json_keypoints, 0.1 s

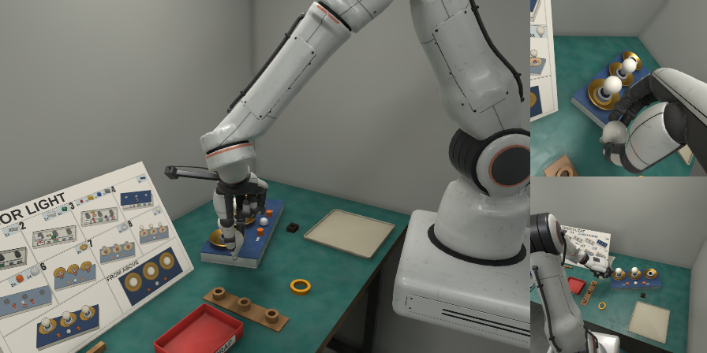R 558 76 121, 0 1 -100, 35 -94 -1, 35, tips 21 36 177, 33 92 178, 9 93 178, -15 61 79, -31 60 72. Base. Camera 151 775 594, 39 -84 -37, -91 -41 -1
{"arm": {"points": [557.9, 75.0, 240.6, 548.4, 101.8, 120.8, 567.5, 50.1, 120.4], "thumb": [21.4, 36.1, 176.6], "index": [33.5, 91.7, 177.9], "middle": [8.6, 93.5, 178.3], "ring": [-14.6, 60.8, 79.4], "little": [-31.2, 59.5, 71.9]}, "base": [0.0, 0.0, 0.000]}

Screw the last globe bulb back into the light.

{"arm": {"points": [558.0, 24.3, 245.7, 550.0, 42.4, 125.7, 566.6, 5.8, 125.8], "thumb": [23.2, 55.9, 172.4], "index": [32.4, 84.2, 175.9], "middle": [8.5, 84.2, 175.1], "ring": [-15.0, 61.3, 79.1], "little": [-30.4, 59.1, 72.3]}, "base": [0.1, 0.1, 0.000]}
